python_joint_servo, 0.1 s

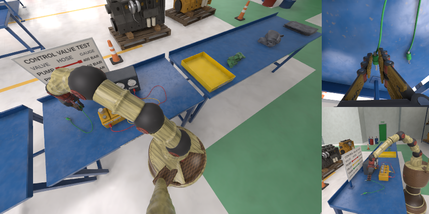R joints -20 38 14 71 -5 43 18, 768 255 92, 24 3 -97, -9 100 1, 15. Torso joints 198. Base. Camera 25 145 823, 33 -37 -87, -74 -67 1
arm.servo_j([-0.352, 0.666, 0.248, 1.240, -0.082, 0.747, 0.317])
arm.gripper.move(0.015)
torso.move(0.198)
base.move(0.000, 0.000, 0.000)

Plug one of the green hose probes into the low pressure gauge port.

arm.servo_j([-0.310, 0.586, 0.283, 1.334, -0.123, 0.735, 0.449])
arm.gripper.move(0.000)
